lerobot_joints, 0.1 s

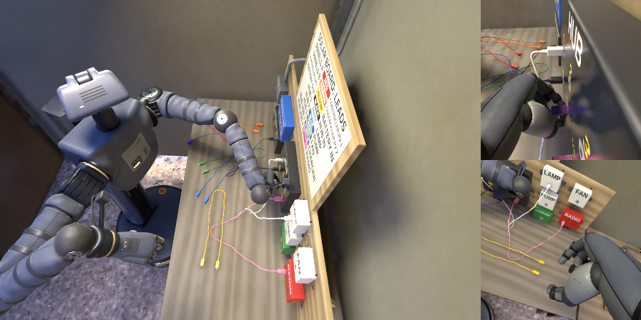R joints 136 83 -94 121 -68 83 -146, 384 -286 363, -7 25 -97, 96 26 0, 24, tips 15 20 125, 15 74 125, 6 43 74, -10 40 66, -22 39 59. L joints 98 2 -124 54 -99 103 2, 666 181 118, 49 32 -81, 54 -84 0, 0, tips 8 -42 121, 15 -67 127, 6 -46 63, -10 -43 56, -22 -42 51. Torso joints 635. Base. Camera 666 -411 1116, -17 54 -83, 93 36 5
{"right_j1.pos": 135.9, "right_j2.pos": 83.5, "right_j3.pos": -94.1, "right_j4.pos": 121.3, "right_j5.pos": -68.3, "right_j6.pos": 82.6, "right_j7.pos": -145.8, "right_grip.pos": 25, "right_thumb_x.pos": 14.9, "right_thumb_y.pos": 20.0, "right_thumb_z.pos": 124.6, "right_index_x.pos": 14.7, "right_index_y.pos": 74.2, "right_index_z.pos": 125.2, "right_middle_x.pos": 6.0, "right_middle_y.pos": 43.3, "right_middle_z.pos": 74.1, "right_ring_x.pos": -9.7, "right_ring_y.pos": 40.0, "right_ring_z.pos": 65.8, "right_little_x.pos": -21.7, "right_little_y.pos": 39.5, "right_little_z.pos": 59.1, "left_j1.pos": 97.8, "left_j2.pos": 1.7, "left_j3.pos": -123.6, "left_j4.pos": 53.8, "left_j5.pos": -99.5, "left_j6.pos": 102.7, "left_j7.pos": 2.3, "left_grip.pos": 0, "left_thumb_x.pos": 8.1, "left_thumb_y.pos": -41.9, "left_thumb_z.pos": 121.4, "left_index_x.pos": 15.4, "left_index_y.pos": -66.6, "left_index_z.pos": 126.7, "left_middle_x.pos": 6.5, "left_middle_y.pos": -45.6, "left_middle_z.pos": 62.8, "left_ring_x.pos": -10.0, "left_ring_y.pos": -43.4, "left_ring_z.pos": 55.7, "left_little_x.pos": -22.0, "left_little_y.pos": -41.9, "left_little_z.pos": 50.5, "t1.pos": 634.6, "forward.pos": 0.0, "left.pos": 0.0, "turn_left.pos": 0.0}

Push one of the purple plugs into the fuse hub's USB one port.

{"right_j1.pos": 135.7, "right_j2.pos": 83.2, "right_j3.pos": -94.2, "right_j4.pos": 121.0, "right_j5.pos": -68.5, "right_j6.pos": 82.4, "right_j7.pos": -145.9, "right_grip.pos": 25, "right_thumb_x.pos": 14.8, "right_thumb_y.pos": 20.1, "right_thumb_z.pos": 124.6, "right_index_x.pos": 14.4, "right_index_y.pos": 73.9, "right_index_z.pos": 125.2, "right_middle_x.pos": 5.7, "right_middle_y.pos": 43.8, "right_middle_z.pos": 74.0, "right_ring_x.pos": -9.7, "right_ring_y.pos": 40.0, "right_ring_z.pos": 65.6, "right_little_x.pos": -21.2, "right_little_y.pos": 39.5, "right_little_z.pos": 58.6, "left_j1.pos": 97.7, "left_j2.pos": 1.9, "left_j3.pos": -123.7, "left_j4.pos": 54.3, "left_j5.pos": -99.9, "left_j6.pos": 102.0, "left_j7.pos": 2.6, "left_grip.pos": 0, "left_thumb_x.pos": 18.8, "left_thumb_y.pos": -69.0, "left_thumb_z.pos": 107.8, "left_index_x.pos": 22.3, "left_index_y.pos": -25.4, "left_index_z.pos": 107.0, "left_middle_x.pos": 6.3, "left_middle_y.pos": -45.2, "left_middle_z.pos": 62.2, "left_ring_x.pos": -10.2, "left_ring_y.pos": -43.3, "left_ring_z.pos": 55.4, "left_little_x.pos": -21.6, "left_little_y.pos": -41.8, "left_little_z.pos": 50.9, "t1.pos": 634.5, "forward.pos": 0.0, "left.pos": 0.0, "turn_left.pos": 0.0}
